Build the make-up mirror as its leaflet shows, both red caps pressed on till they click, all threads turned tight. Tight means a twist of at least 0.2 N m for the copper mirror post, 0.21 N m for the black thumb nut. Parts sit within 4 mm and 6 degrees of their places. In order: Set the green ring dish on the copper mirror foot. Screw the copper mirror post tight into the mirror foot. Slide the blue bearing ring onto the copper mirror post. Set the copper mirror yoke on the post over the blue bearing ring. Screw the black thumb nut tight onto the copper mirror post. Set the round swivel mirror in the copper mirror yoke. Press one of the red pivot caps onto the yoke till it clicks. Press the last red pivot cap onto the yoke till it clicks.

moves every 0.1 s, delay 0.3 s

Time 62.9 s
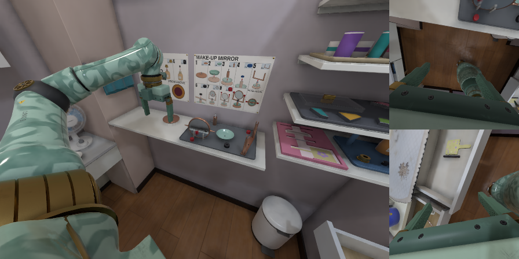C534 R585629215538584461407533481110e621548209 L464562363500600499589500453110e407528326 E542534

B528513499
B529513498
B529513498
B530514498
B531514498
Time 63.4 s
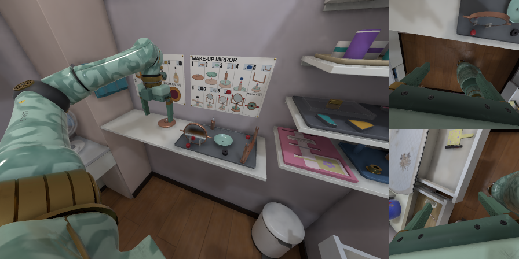C534 R585629215538584461407533481110e621548209 L464562363500600499589500453110e407528327 E542534

B531514498
B531514498
B531514498
B530514498
B529514498
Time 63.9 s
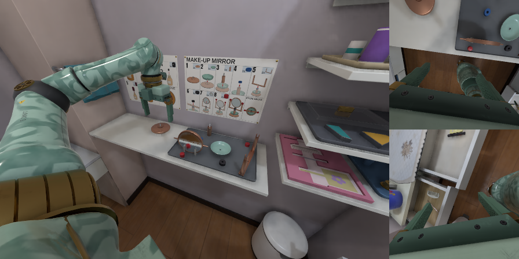C534 R585629215538584461407533481110e621548208 L464562363500600499589500453110e407528325 E542534

B529514498
B528513498
B527512499
B525511499
B523511498
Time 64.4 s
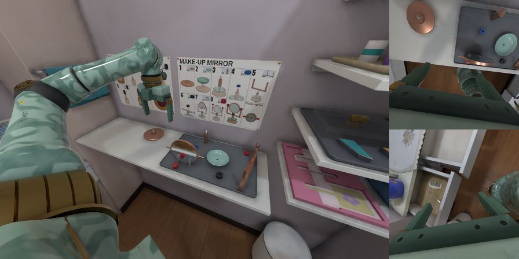C534 R585629215538584461407533481110e621548208 L464562363500600499589500453110e407528325 E542534

B522510498
B520509499
B517508499
B515507499
B513506499
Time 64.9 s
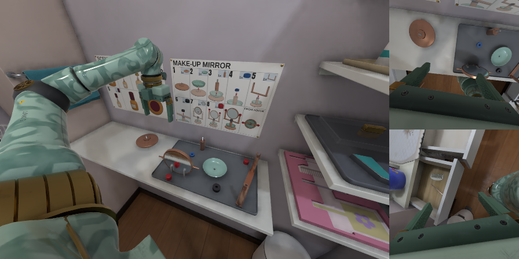C534 R585629215538584461407533481110e621548208 L464562363500600499589500453110e407528325 E542534

B510505500
B507503500
B505502500
hold
hold
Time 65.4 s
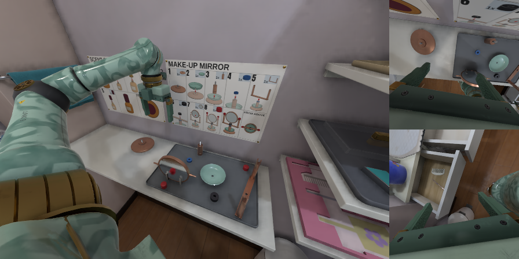C534 R585629215538584461407533481110e621548208 L464562363499600499589500453110e407528325 E542534

hold
hold
R500497500e498490505 L500496499
R500490500e494473512 L499489499e500495500
R500481500e491458515 L499481499e501489501
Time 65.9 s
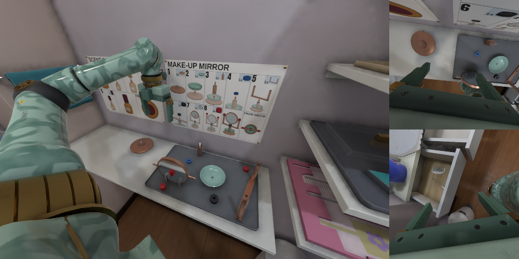C534 R585629215538584461407533481110e621548208 L464562363500600499589500453110e407528325 E542534

R499475499e489452514 L499476499e501484500
R499473499e488452512 L500473499e502481500
R500477499500500500500e489460509 L500477499e501482500
R500480500e490465507 L500480500e500481499
R500478500e488463508 L500479500e500480499
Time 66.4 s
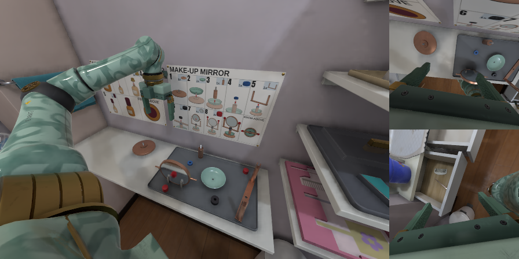C534 R586627217538584461408533481110e619538215 L465561365500600499589500454110e409529327 E542534

R500477500e487460510 L500478500e501480500
R500481500e488467509 L500481500e501481500
R500488500e493481504 L501489500e500487500
hold
R500500500
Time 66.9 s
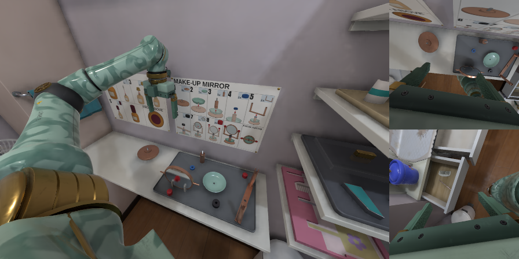C534 R589627220538584461408533481110e614527224 L468561368499600499589500454110e412530330 E542534

hold
hold
hold
L501500499
L508505499500499501500
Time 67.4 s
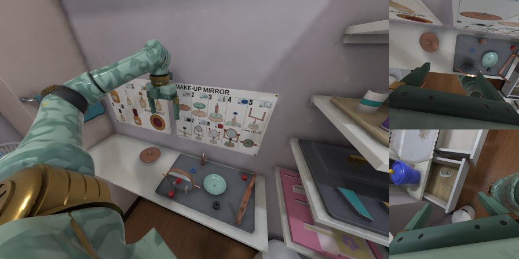C534 R590630221538584461408533481110e614529225 L469563369499600499589500454110e413532331 E542534

L521516499500497503500
L537532497501495506500
L552548492502495506500
L563563484503496504500
L568574473504499502500
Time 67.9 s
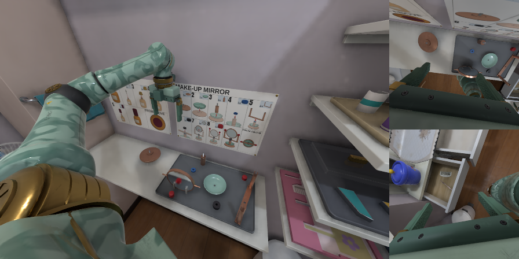C534 R590629221538584461408533481110e614529225 L475568369496600499590503456110e419532334 E542534

L567580461503502498500e552523516
L562579452501504494500e546527510
L552568448499505492500e539529505
L539552451497505492500e530524502
L524534463497503494500e518519500
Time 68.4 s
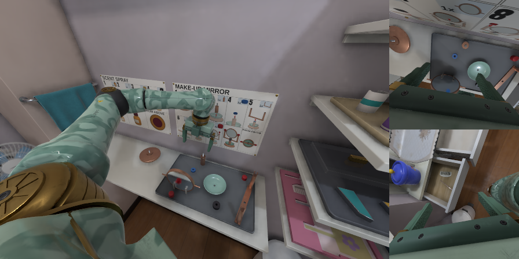C534 R589629221538584461408533481110e614528225 L508605355490599503591510459110e445541344 E542534

L511515481498502496500e507511499
L503504494
hold
hold
hold
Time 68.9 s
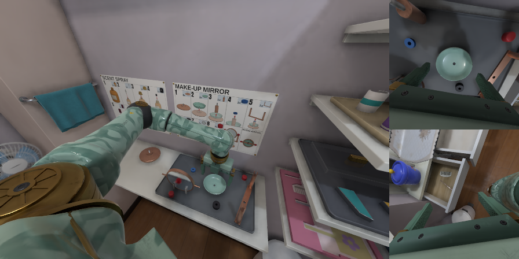C534 R590629221538584461408533481110e614529225 L523625337499600500589501454110e455549344 E542534

E500507
E501520
E502531
E502527
hold
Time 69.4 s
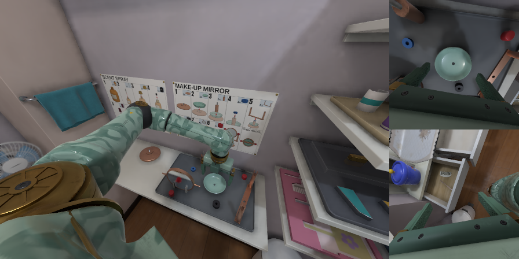C534 R590629221538584461408533481110e614529225 L523625337500600500588500453110e455549344 E542535

hold
hold
hold
hold
hold
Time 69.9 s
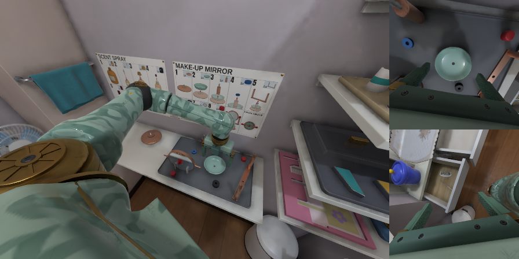C541 R590626222538584461407533482110e614526226 L524623338500600500588500453110e456547346 E542541

L499505500
L498511500
L498518500
L499522500
L500519500
L500513499
L499507499501500500500
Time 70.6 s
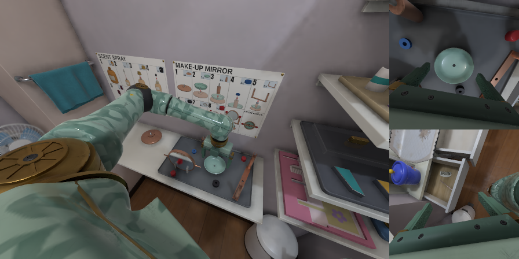C541 R590626222538584461407533482110e614526226 L524628338500600500588500453110e456549345 E542541

L499503500
L500501500
hold
hold
L500499500500500500484
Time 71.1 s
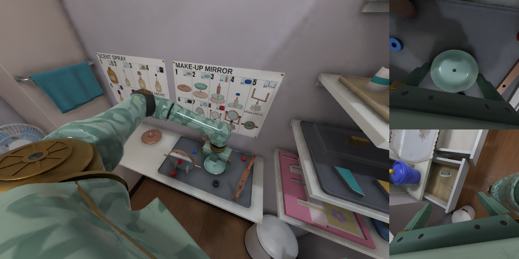C541 R590626222538584461407533482110e614526226 L524634338500600500588500453110e457553345 E542541

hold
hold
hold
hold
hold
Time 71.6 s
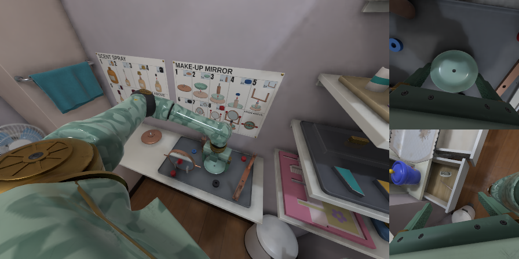C541 R590626222538584461407533482110e614526225 L524634338500600500588500453101e457553345 E542541

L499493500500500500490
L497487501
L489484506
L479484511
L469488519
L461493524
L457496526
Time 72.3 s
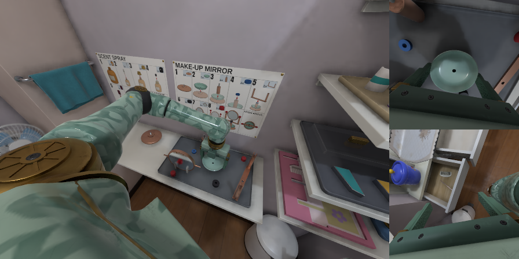C541 R589627222538584461407533482110e614526226 L520629340500600500588500452102e454550345 E542541

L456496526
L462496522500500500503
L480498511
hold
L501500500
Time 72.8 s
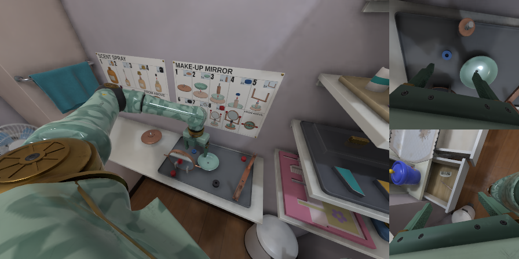C541 R590626222538584461407533482110e614526225 L498625354501600500588499452094e431547341 E542541

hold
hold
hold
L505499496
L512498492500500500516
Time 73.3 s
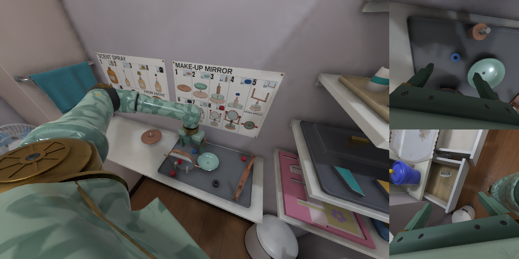C541 R589626222538584461407533482110e614526225 L496625355500600500588500452094e429546341 E542541

L522496486
L530495481
L533495479
L531495480
L523496485
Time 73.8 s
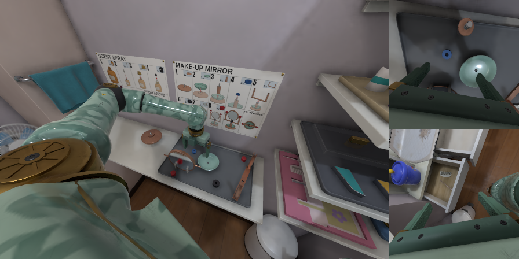C541 R590626222538584461407533482110e614526226 L505624349500600500588500452110e437547343 E542541

L514498491
L507499495
L504499497
hold
hold
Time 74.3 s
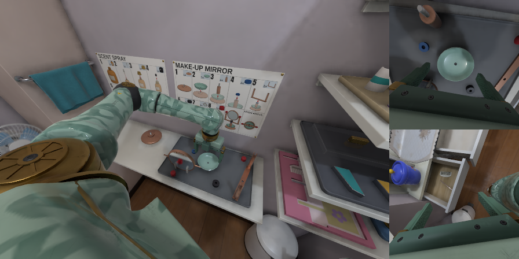C541 R589626222538584461407533482110e614526226 L516623343500600500588500452110e446547345 E542541

hold
L499505500
L499511501
L499518501
L499523500
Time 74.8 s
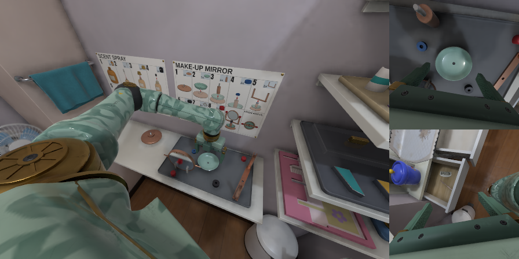C541 R590626222538584461407533482110e614526226 L517623343500600500588500452110e447547345 E542541

L500520499
L500513499
L500507500
L500503500
L500501500
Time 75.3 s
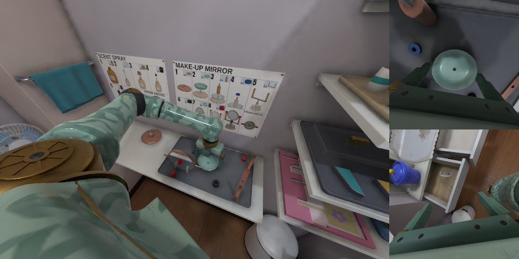C541 R590626222538584461407533482110e614526225 L516633343500600500588500452110e449552345 E542541

hold
hold
L500499500500500500484
hold
hold
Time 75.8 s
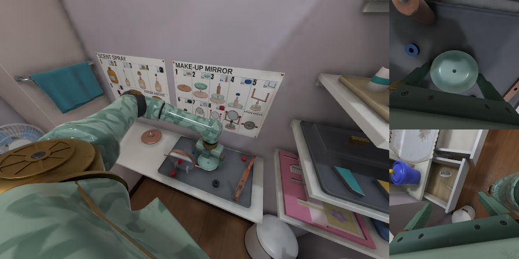C541 R590626222538584461407533482110e614526226 L516634343500600500588500452110e449553344 E542541

hold
hold
L500499499500500500490
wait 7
L498492500
L496486501
L489483507
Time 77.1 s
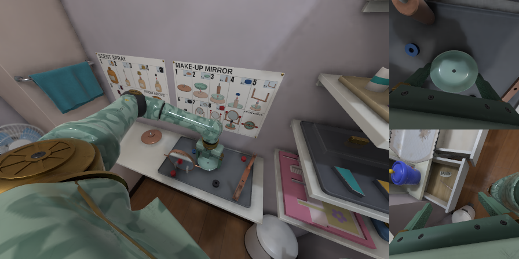C541 R590626222538584461407533482110e614526225 L516634343500600500588500452101e449553344 E542541

L479484512
L468488520
L459493524
L455495527
L455495527
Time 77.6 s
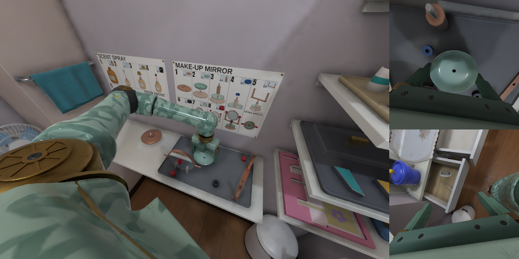C541 R589626222538584461407533482110e614526226 L510627347500600500588500452101e443550344 E542541

L455495527
L455495527
L456495527
L456494527
L455495527
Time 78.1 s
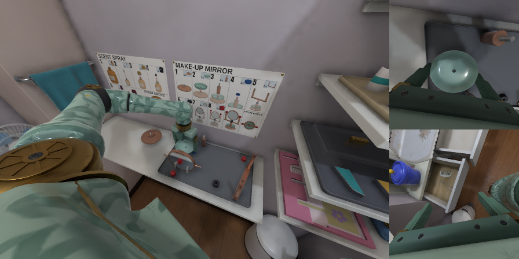C541 R590626222538584461407533482110e614526225 L483624363501600500588499452101e420546337 E542541

L455495527
L456494527
L456494527
L456495527
L456495526
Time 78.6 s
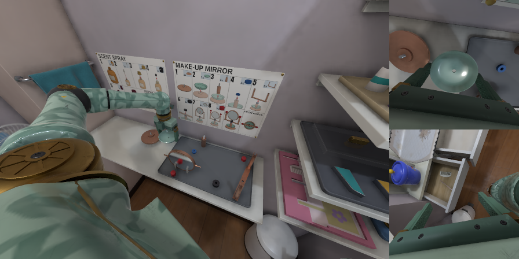C541 R590626222538584461407533482110e614526225 L462622376501600499588499452101e411544331 E542541

L461496523501500501500
L468498519
L479503512
L489507506
L497507502
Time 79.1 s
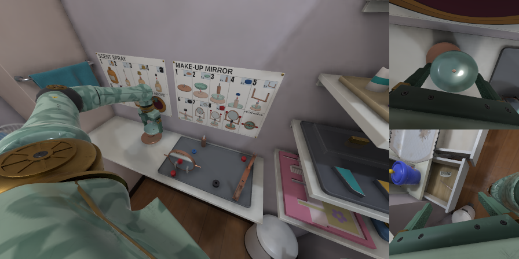C541 R590626222538584461407533482110e614526225 L439620390501600500588499452101e407543329 E542541

L500504500
hold
L500500500
hold
hold
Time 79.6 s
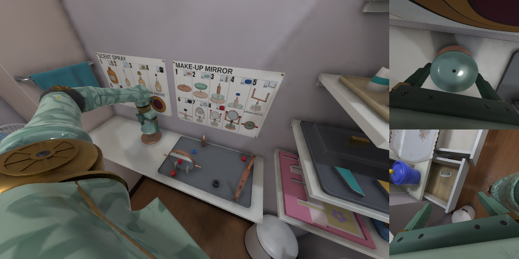C541 R590626222538584461407533482110e614526225 L435623392500600500588500452101e408544329 E542541

L500499499
L500500497
L499501496
L499502496
L499502496
L499503496
L499504497
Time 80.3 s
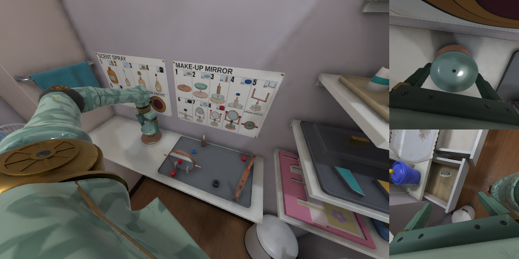C541 R590626222538584461407533482110e614526225 L435623391500600500588500452101e408544329 E542541

L500504499
L500504500
L500504499
L500504499
L500504500
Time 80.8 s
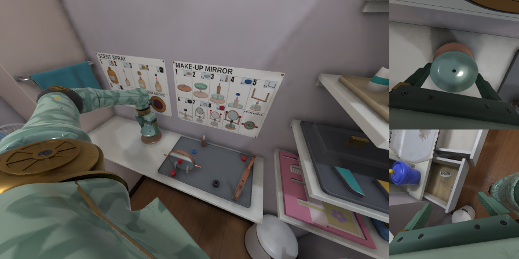C541 R590626222538584461407533482110e614526226 L435625390500600500588500452101e407544329 E542541

L500505500
L500505499
L500504499
L500504500
L500504500
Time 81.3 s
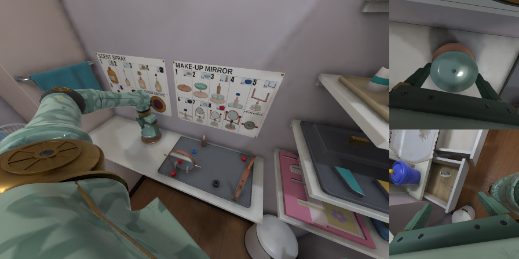C541 R590626222538584461407533482110e614526225 L434629390500600500588500452101e408545329 E542541

hold
hold
L498500494
L495500488
L493500482
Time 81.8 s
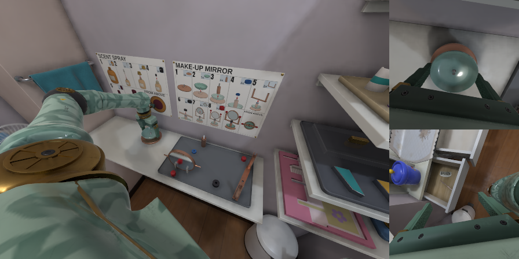C541 R590626222538584461407533482110e614526226 L434630390500600500588500452101e409545330 E542541

L491500478
L490500479
L492500484
L495500489
L497500493
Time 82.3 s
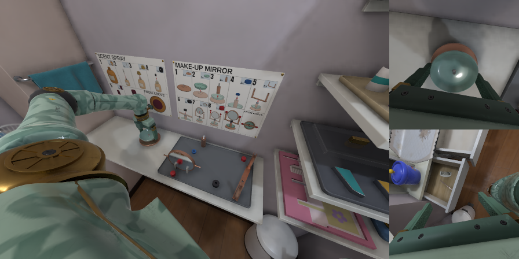C541 R589626222538584461407533482110e614526225 L432630383500600501588500452101e402542324 E542541

hold
hold
hold
L500499499500500500500
hold
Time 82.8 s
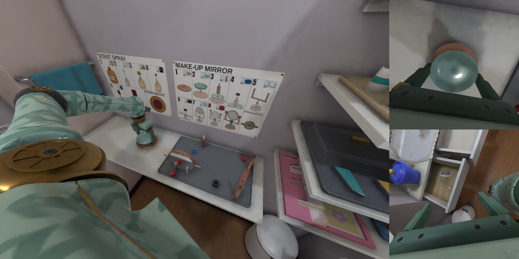C541 R590626222538584461407533482110e614526225 L431630380501600501588500453101e401541323 E542541

hold
hold
L500499499500500500500
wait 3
L500499499500500500510
hold
hold
L500500500
L500498500
L499492499499500501500
